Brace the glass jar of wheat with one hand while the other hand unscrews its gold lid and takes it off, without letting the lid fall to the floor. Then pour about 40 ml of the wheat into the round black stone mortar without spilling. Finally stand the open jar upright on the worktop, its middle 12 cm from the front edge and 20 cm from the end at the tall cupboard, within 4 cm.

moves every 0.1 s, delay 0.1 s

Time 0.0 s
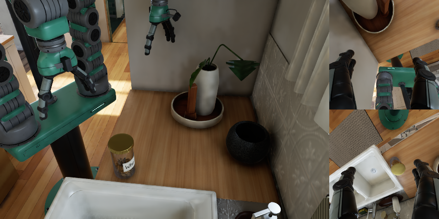C538 R436595383500600500558500581126t500425646i512574647m488574647e382525415 L495595474500600500442500419126t500575645i512426647m488426647e440524505

hold
R500501499501502500500t500506500i500495500m500495500 L500500500500508500500
R500504498504504500500t500510500 L500500500500521500500
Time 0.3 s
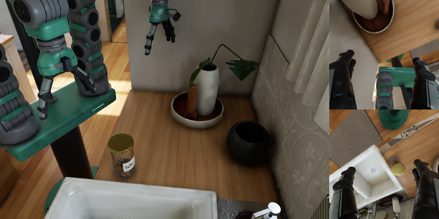C538 R436596383500600501559500581126t500426646i512573647m488573647e382525414 L495595474500600500438500421126t500575645i512426647m488426647e440524505

R500507496507507500500t500504500 L500500500500534500500
R500510495510510499500t500503500i500496500m500496500 L499500500500545500500
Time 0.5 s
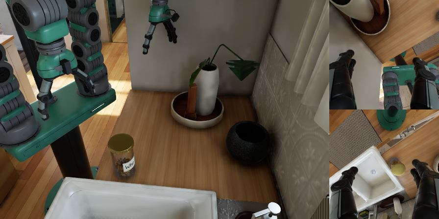C538 R436597382500600506563496578119t500433646i512569647m488569647e382526411 L495595474500600500422500438126t500575645i512426647m488426647e441524506

R500513494512511499500t500501500i500496500m500496500 L499500500500550500500
R500514493513512499500i500496500m500496500 L500500500500552500500
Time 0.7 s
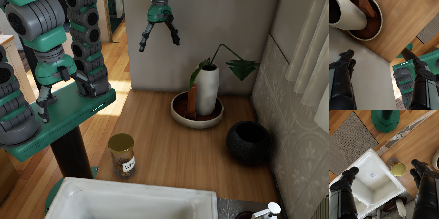C538 R435600381502599514569488572116t500433646i512566647m488566647e382528405 L494595474501600500404501471126t500575645i512426647m488426647e442524509

R501514493514513499500t500502500 L502501501500552501500
R500496503495496501500t500514503i500489502m500489502 L501500500500501500500
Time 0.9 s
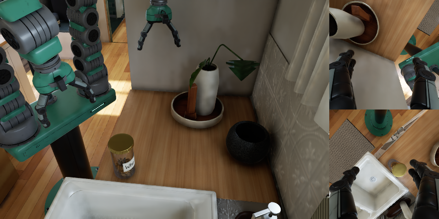C538 R436602380505597524575481563113t500434646i512564647m488564647e381531398 L494595474501600500404501472126t500575645i512426647m488426647e442524508

R500490506489490501500t500527502i500480502m500480502
R500493504t500531501i500477502m500477502
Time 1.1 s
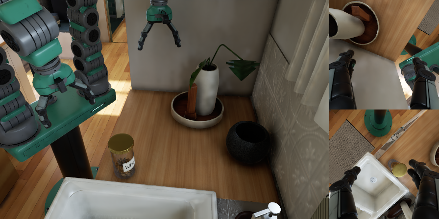C538 R436600381502599515570488571094t500445648i512556648m488556648e381528404 L495595474501600500404501473126t500575645i512426647m488426647e442524508

Rt500524498i500482500m500482500 L500500501
Ri500490500m500490500
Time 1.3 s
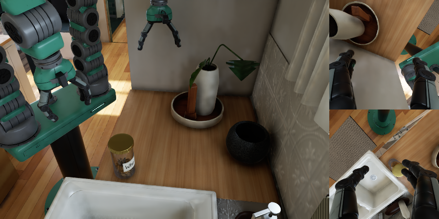C538 R436600381502599515570488571062t500464648i512543649m488543649e381528404 L495595474501600500404501473126t500575645i512426647m488426647e442524508

Rt500472498i500521498m500521498
Rt500468499i500524498m500524498
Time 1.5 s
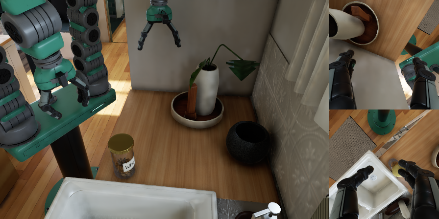C538 R436600381502599515570488571062t500464647i512542649m488542649e381528404 L495595474501600500404501473126t500575645i512426647m488426647e442524508

hold
hold
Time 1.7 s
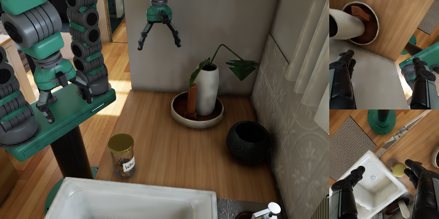C538 R436600381502599515570488571105t500439647i512561648m488561648e381528404 L495595474501600500404501473126t500575645i512426647m488426647e442524508

Rt500496499
hold
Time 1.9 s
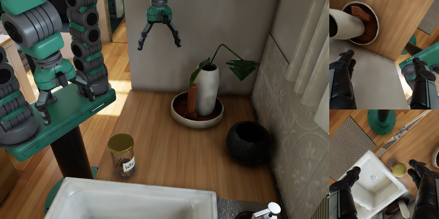C538 R436600381502599515570488571111t500435646i512563647m488563647e381528404 L495595474501600500404501473126t500575645i512426647m488426647e442524508

hold
R500502499502502500500 L497502493t500498500i500502500m500502500
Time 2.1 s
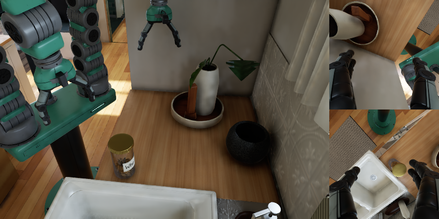C538 R436600381502599515570488571112t500435646i512564647m488564647e381528404 L495595474501600500404501473126t500575645i512426647m488426647e442524508

R500505498505505500500 L495505484500500501500t500492500i500508500m500508500
R500509495509508500500 L491508473t500488500i500512500m500512500
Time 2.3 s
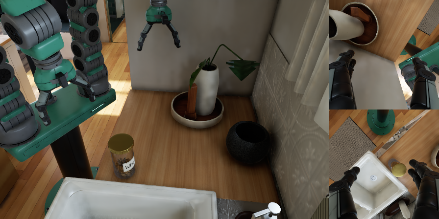C538 R436601381502598518572486568112t500435646i512564647m488564647e381529402 L494596471500600500404500473126t500573646i512429647m488429647e442524506

R500511494511510499500 L489510466500501500500t500489500i500511500m500511500
R500513494512512499500 L488512462500504500500t500493502i500505501m500505501
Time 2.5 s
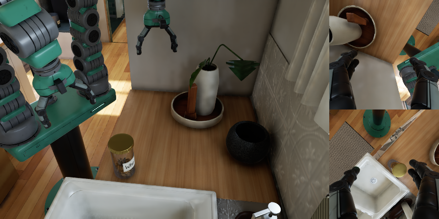C538 R436603380505597526577480561112t500435646i512564647m488564647e381531397 L491598464500600501403500474110t500564646i512437647m488437647e441525501

R500514494513512500500 L488512460499509500500t500503500i500501500m500501500
R499514494513513500500 L488512460499514500500t500501500i500501500m500501500
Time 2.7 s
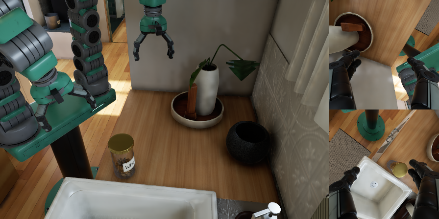C538 R436606379507594534582475552112t500435646i512564647m488564647e380534391 L488601455500600501402500480108t500563647i512438647m488438647e441527496

R499513494513513499500 L488512460499517500500i500502499m500502499
R499513494513513499500 L487511461499519500500t500496499
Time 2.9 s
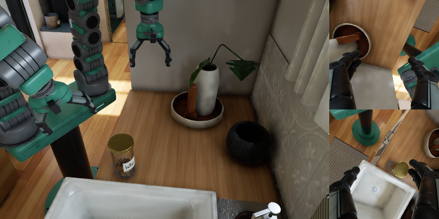C538 R436609378512590542586470541112t500435646i512564647m488564647e377537385 L486603446500600501400500492107t500564646i512440647m488440647e441528490

R500514493513513499500 L487511461500519500500t500486501i500510501m500510501
R500514493513513499500 L488512461500519500500t500498499i500499500m500499500
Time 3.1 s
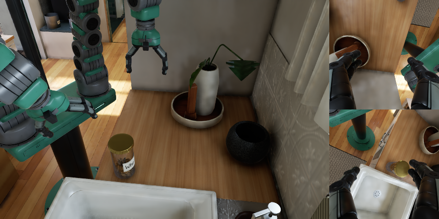C538 R436612376517585549589466529112t500435646i512564647m488564647e375541379 L483605438500600501400500506102t500560646i512441647m488441647e441530484

R500514493513513499500 L488512460499519500500i500499500m500499500
R499514494513513499500 L488511461499519500500
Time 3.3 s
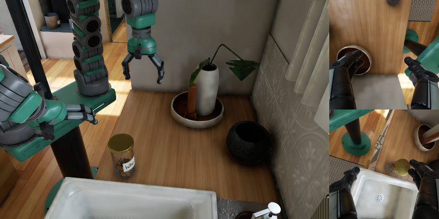C538 R436614375522580555591463517112t500435646i512564647m488564647e372545374 L480608429500600501402500520099t500558646i512442647m488442647e441532478

R498514494513513500500 L488511461499519500500
R499515495514512500500 L488513461499519500500t500501500
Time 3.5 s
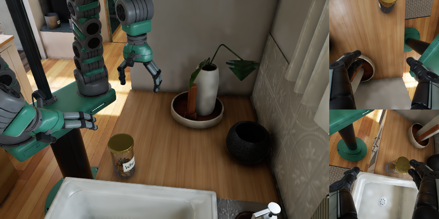C538 R436617374528575560592462504112t500435646i512564647m488564647e368549369 L478610421500600501406500534103t500561645i512441647m488441647e441535472

R500514494513512499500 L487512461499519500500i500499500m500499500
R499514493513513499500 L487511461499519500500
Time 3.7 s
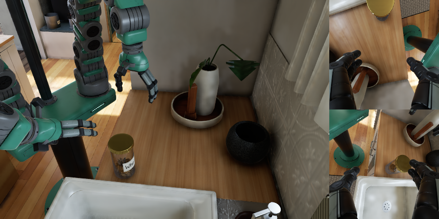C538 R436621373534568565592461492112t500435646i512564647m488564647e365555365 L475613413500600501412500547103t500561645i512441647m488441647e441537465

R499513494513513499500 L488512461499519500500
R499514495513513499500 L488513461499519500500
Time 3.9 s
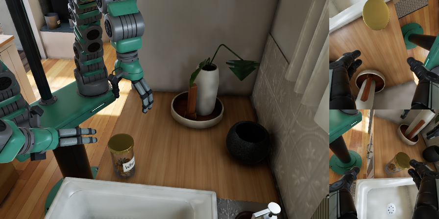C538 R436624371543559568590463477112t500435646i512564647m488564647e361560361 L472616402500600501422500562104t500561645i512440647m488440647e442541458

R499514495513513499500 L488511461499519500500
R499514494513513500500 L489512464500519500500
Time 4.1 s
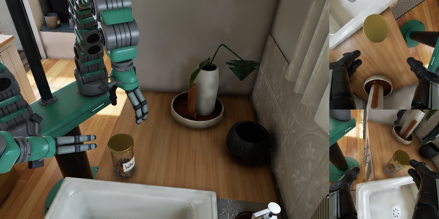C538 R436626371548554569588464467112t500435646i512564647m488564647e356565358 L469618396500600501429499570104t500561645i512440647m488440647e442545452

R498514494513513500500 L491509468499519500500
R499514495513513499500 L493508476499519500500
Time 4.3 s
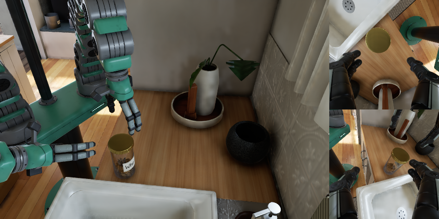C538 R436629369554547569584468456112t500435646i512564647m488564647e352570356 L467620389500600501439499580104t500561645i512440647m488440647e442548446

R500515495513513499500 L495505484499520500500
R501516497513513500500 L497502492499524500500
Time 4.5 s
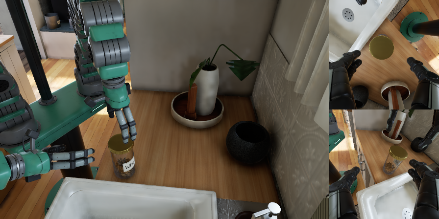C538 R436632369561540568579472445112t500435646i512564647m488564647e347576354 L466621385500600501452499588104t500561645i512440647m488440647e442551443

R502519498512513500500e482523495 L499501498499530500500
R505521502512513499500e486522495 L500501501500540500500
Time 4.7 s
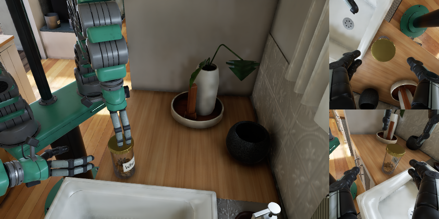C538 R437636368568533565573478436112t500435646i512564647m488564647e343582353 L466621384500600500472500596104t500561645i512440647m488440647e442551442

R508523503513513500500e489523495 L500500501500548500500
R510525507513513500500e491526496 L500500500500553500500
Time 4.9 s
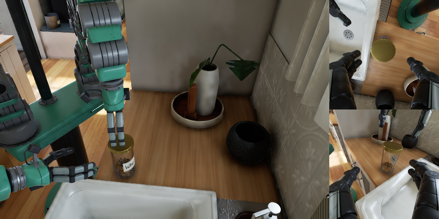C538 R439641369574527562566484427112t500435646i512564647m488564647e341587352 L466621385500600500507500600104t500561645i512440647m488440647e442551442

R511525507512513500500e492526496 L500500500500554500500
R510523507510511500500e494524497 L500500500500553500500
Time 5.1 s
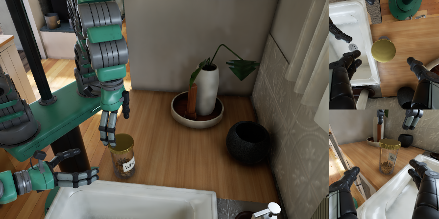C538 R441646370580521556559491420112t500435646i512564647m488564647e339593351 L466621385500600500545500589104t500561645i512440647m488440647e442551442

R508520507509509500500e495523498 L500500500500552500500
R506514504506507500500e496517499 L501500500500545500500
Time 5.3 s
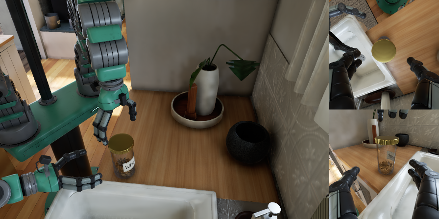C538 R443650371584516552553497415112t500435646i512564647m488564647e338598350 L466621385500600500575500566104t500561645i512440647m488440647e442551442

R504509503504504500500e498510499 L500500500500535500500
R502505501502502501500 L500500500500519500500
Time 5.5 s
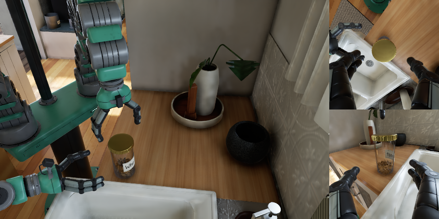C538 R444652372586514549550500413112t500435646i512564647m488564647e338601350 L466621385500600500590500543104t500561645i512440647m488440647e442551442

L500500500500507500500
hold
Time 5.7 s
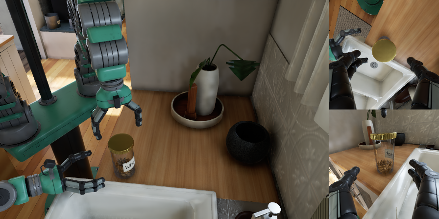C538 R444653372586515549550500413112t500435646i512564647m488564647e338601350 L466621385500600500593500538104t500561645i512440647m488440647e442551442

hold
R507502504t500504500i500498500m500498500 L500504500500502500500t500496500i500502500m500502500
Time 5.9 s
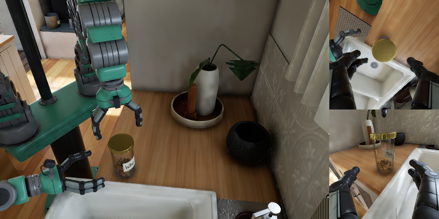C538 R444653372586515549550500413112t500435646i512564647m488564647e338601350 L466621385500600500593500538104t500561645i512440647m488440647e442551442

R514504508t500506500i500496500m500496500 L500508500500506500500t500495500i500504500m500504500
R522506513i500496500m500496500e521504499 L499513500500510500500i500504500m500504500
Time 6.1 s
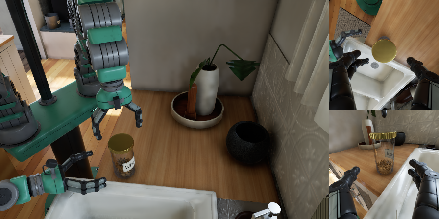C538 R447653374586515549550500413107t500438646i512562647m488562647e340602350 L466623385500600500594500534100t500559645i512441647m488441647e442551442

R526507516t500506500i500494500m500494500e526504499 L499516499500513500500i500502500m500502500
R526508516t500509500i500489500m500489500e524506500 L500516499500513500500t500486501i500511501m500511501
